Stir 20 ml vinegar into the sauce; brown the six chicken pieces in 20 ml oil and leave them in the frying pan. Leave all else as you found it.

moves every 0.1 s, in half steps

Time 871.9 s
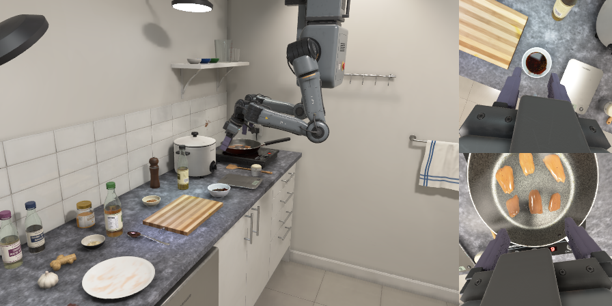C516 R533631825490599504542500591094e610584769 L497614667459591508520500598046e599584634

hold
hold
hold
hold
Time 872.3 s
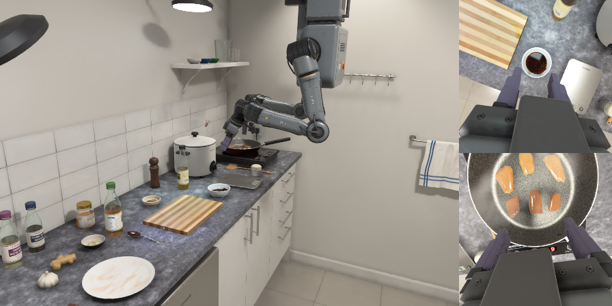C516 R533631825490599504542500591094e610584769 L497614667459591508520500598046e599584634

hold
hold
hold
hold
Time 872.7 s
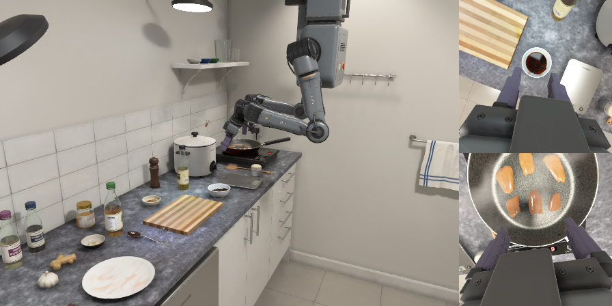C516 R533631825490599504542500591094e610584769 L497614667459591508520500598046e599584634

hold
hold
hold
hold
